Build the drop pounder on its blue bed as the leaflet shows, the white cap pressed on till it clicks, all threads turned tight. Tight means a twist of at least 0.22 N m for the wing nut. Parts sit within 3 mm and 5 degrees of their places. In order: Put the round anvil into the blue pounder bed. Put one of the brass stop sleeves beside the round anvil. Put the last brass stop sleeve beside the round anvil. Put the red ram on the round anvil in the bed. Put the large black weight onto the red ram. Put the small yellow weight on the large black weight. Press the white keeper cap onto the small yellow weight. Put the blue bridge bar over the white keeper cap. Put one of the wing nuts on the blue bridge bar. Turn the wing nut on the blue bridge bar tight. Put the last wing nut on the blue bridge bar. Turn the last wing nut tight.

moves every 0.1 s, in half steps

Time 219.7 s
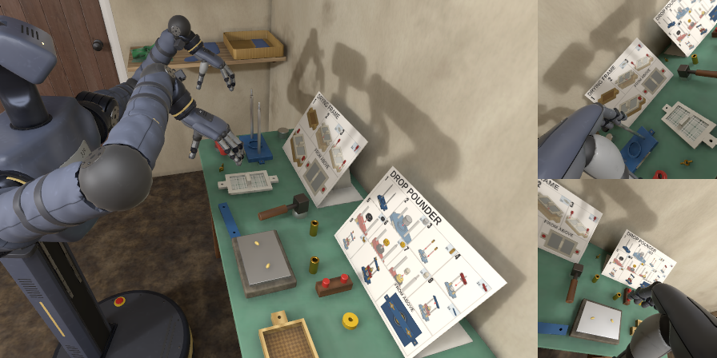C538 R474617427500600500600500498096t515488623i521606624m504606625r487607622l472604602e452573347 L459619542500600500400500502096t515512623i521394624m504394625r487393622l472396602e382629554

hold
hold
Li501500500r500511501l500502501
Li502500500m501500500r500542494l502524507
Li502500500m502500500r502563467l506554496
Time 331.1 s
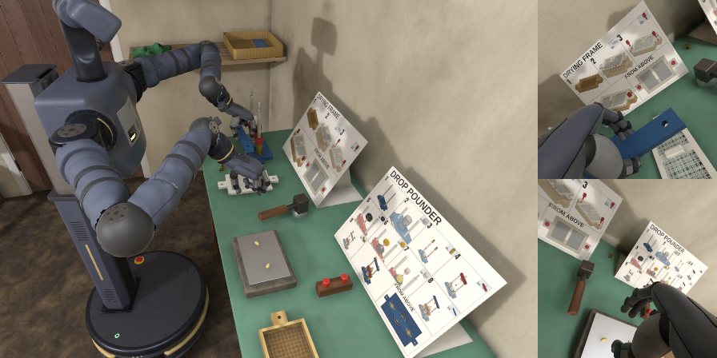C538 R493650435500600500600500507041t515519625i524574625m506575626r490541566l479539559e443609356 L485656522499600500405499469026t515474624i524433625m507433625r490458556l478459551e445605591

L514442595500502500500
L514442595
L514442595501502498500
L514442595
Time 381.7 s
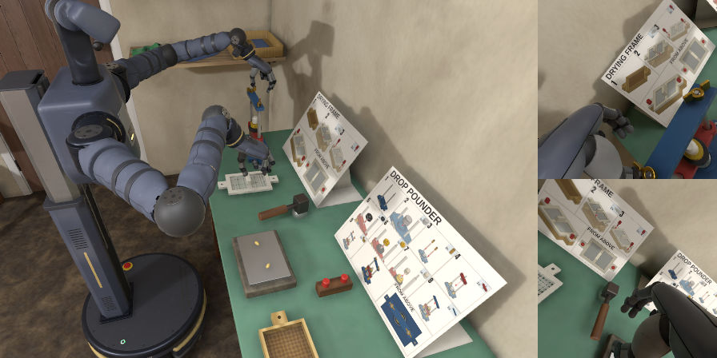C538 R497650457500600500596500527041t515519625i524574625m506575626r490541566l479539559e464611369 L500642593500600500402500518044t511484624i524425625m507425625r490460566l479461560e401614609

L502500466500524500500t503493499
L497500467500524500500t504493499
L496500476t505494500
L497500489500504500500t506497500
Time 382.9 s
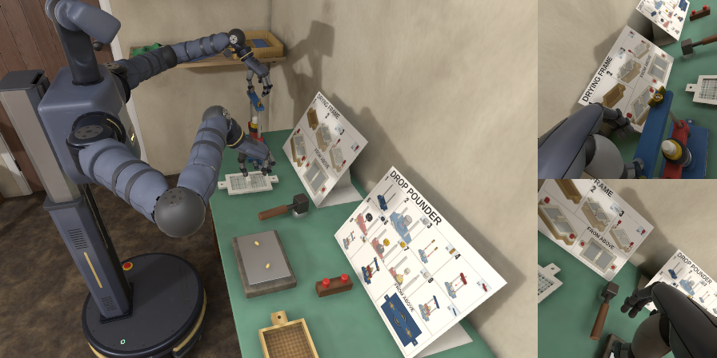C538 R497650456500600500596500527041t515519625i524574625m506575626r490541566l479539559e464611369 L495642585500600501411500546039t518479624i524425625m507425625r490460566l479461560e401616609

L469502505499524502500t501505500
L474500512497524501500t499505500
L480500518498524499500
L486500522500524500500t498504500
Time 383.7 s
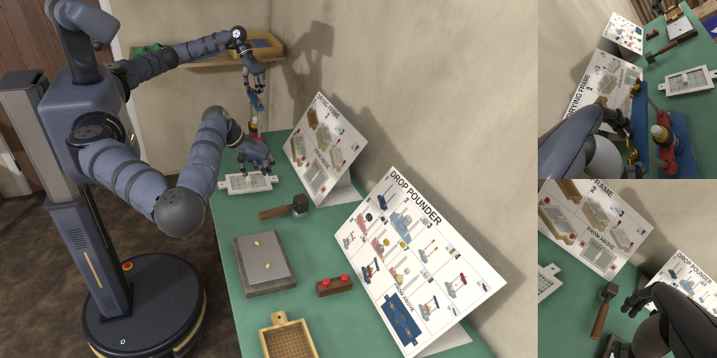C538 R497650457500600500596500527041t515519625i524574625m506575626r490541566l479539559e464611369 L491642591501600500431500573043t517483624i524425625m507425625r490460566l479461560e401617609

L515500507500524500500t496501501e536490487
L515500502500520500500t495500500
L517500499502510501500t495499500
L518500497t494498499
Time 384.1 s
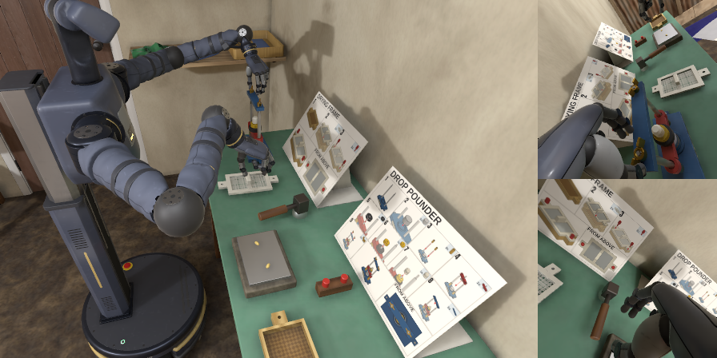C538 R497650457500600500596500527041t515519625i524574625m506575626r490541566l479539559e464611369 L494642591500600500442500581046t518486625i524425625m507425625r490460566l479461560e407616606

L517500496t493497499
L515500495t492495499
Lt492493499
Lt491491499
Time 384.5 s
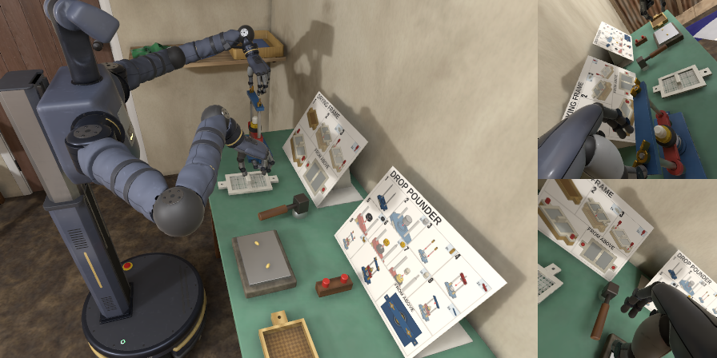C538 R496650457500600500596500527041t515519625i524574625m506575626r490541566l479539559e464611369 L495642591499600500441499581048t518488625i524425625m507425625r490460566l479461560e409615605

Lt491489499
Lt490488498
L503500499t490487498
L491498499t489486498
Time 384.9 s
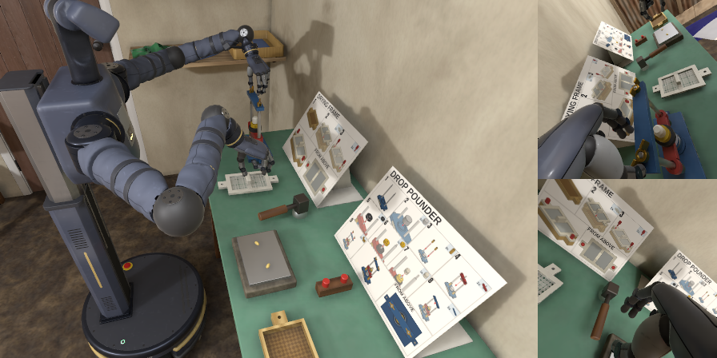C538 R497650457500600500596500527041t515519625i524574625m506575626r490541566l479539559e464611369 L494642591500600500441499581046t517486625i524425625m507425625r490460566l479461560e409616606

L484494500t490486497
L481488500
L479474504t495499499i500491501m500491501
L474456512t498505500
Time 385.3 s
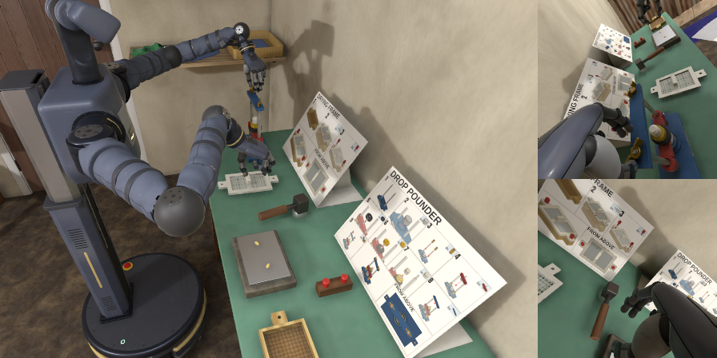C538 R497650457500600500596500527041t515519625i524574625m506575626r490541566l479539559e464611369 L490639592500600500442500581039t508477623i524423625m507423625r490460566l479461560e405615607

L461450530t503510501m500493500
L442456549t507510501
L426464563t507508501
L422466567
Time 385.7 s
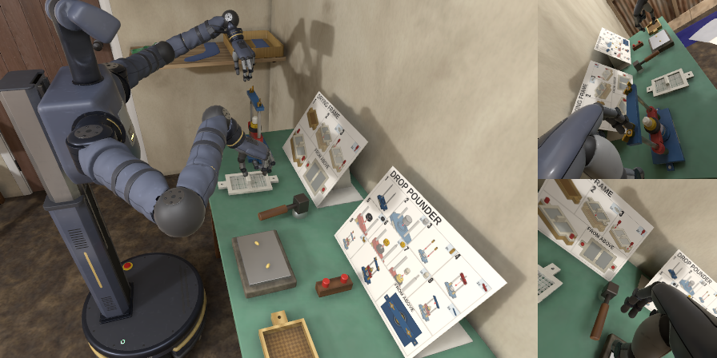C538 R497650457500600500596500527041t515519625i524574625m506575626r490541566l479539559e464611369 L477629603500600501442500581058t514489624i524416626m507416625r490460566l479461560e397612611

L429466562e455484512
L444472550e464482509
L461482533
L482492515
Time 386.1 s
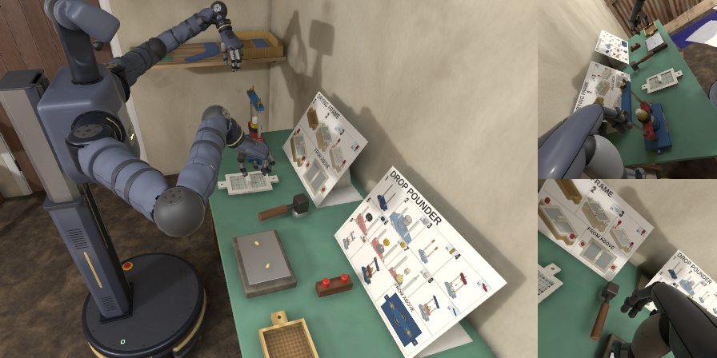C538 R497650457500600500596500527041t515519625i524574625m506575626r490541566l479539559e464610369 L466624612500600500442500581059t515490625i524416626m507416625r490460566l479461560e388610613

hold
hold
hold
L500500500
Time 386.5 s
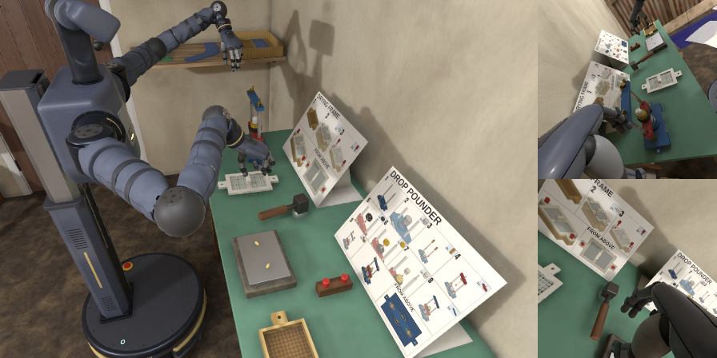C538 R497650457500600500596500527041t515519625i524574625m506575626r490541566l479539559e464610369 L466624612500600500442500581059t515490625i524416626m507416625r490460566l479461560e388610613

hold
hold
hold
hold
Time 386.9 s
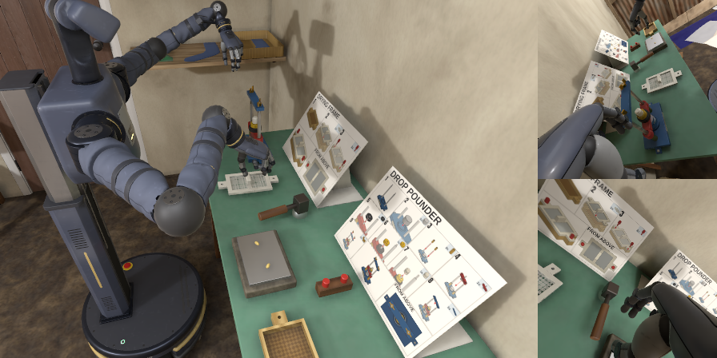C538 R497650457500600500596500527041t515519625i524574625m506575626r490541566l479539559e464610369 L466624613500600501442500581059t515490625i524416626m507416625r490460566l479461560e388610613

hold
hold
hold
hold
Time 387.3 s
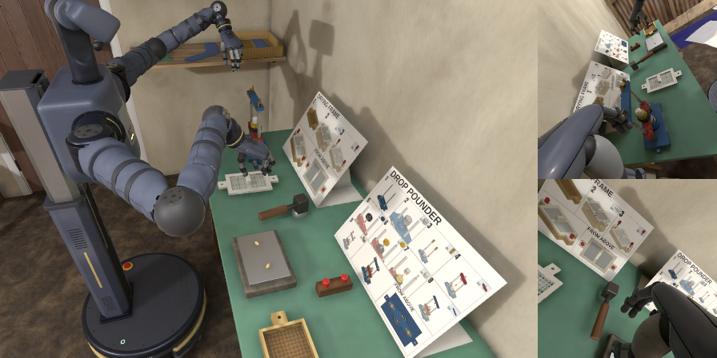C538 R497650457500600500596500527041t515519625i524574625m506575626r490541566l479539559e464610369 L466624613500600501442500581059t515490625i524416626m507416625r490460566l479461560e388610613

done
